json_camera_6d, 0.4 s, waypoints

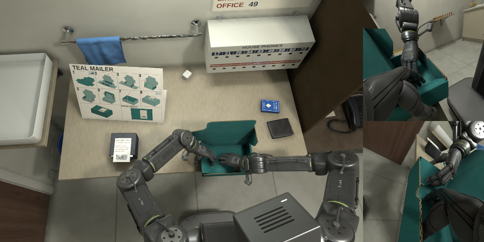R 227 216 1249, 4 40 92, -89 -40 21, 81, tips 13 -11 103, 18 89 104, 3 90 105, -11 90 102, -23 87 86. L 104 199 1225, 3 73 69, -100 5 -1, 57, tips 12 -4 105, 18 -74 106, 3 -74 105, -11 -74 102, -23 -76 91. Base. Camera 2052, -1 -39 -92
{"right": {"position": [0.227, 0.216, 1.249], "rotation": [-0.452, 0.826, -0.336, -0.891, -0.400, 0.213], "gripper": 0.081, "thumb": [0.013, -0.011, 0.103], "index": [0.018, 0.089, 0.104], "middle": [0.003, 0.090, 0.105], "ring": [-0.011, 0.090, 0.102], "little": [-0.023, 0.087, 0.086]}, "left": {"position": [0.104, 0.199, 1.225], "rotation": [0.045, 0.685, -0.727, -0.999, 0.051, -0.014], "gripper": 0.057, "thumb": [0.012, -0.004, 0.105], "index": [0.018, -0.074, 0.106], "middle": [0.003, -0.074, 0.105], "ring": [-0.011, -0.074, 0.102], "little": [-0.023, -0.076, 0.091]}, "base": [0.000, 0.000, 0.000]}

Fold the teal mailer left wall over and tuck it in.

{"right": {"position": [0.232, 0.222, 1.257], "rotation": [-0.460, 0.820, -0.341, -0.884, -0.388, 0.261], "gripper": 0.074, "thumb": [0.013, -0.010, 0.103], "index": [0.017, 0.089, 0.104], "middle": [0.003, 0.072, 0.108], "ring": [-0.011, 0.090, 0.102], "little": [-0.024, 0.088, 0.086]}, "left": {"position": [0.109, 0.200, 1.229], "rotation": [0.047, 0.685, -0.727, -0.999, 0.050, -0.017], "gripper": 0.058, "thumb": [0.013, -0.005, 0.105], "index": [0.018, -0.074, 0.106], "middle": [0.003, -0.074, 0.105], "ring": [-0.011, -0.074, 0.102], "little": [-0.023, -0.077, 0.091]}, "base": [0.000, 0.000, 0.000]}
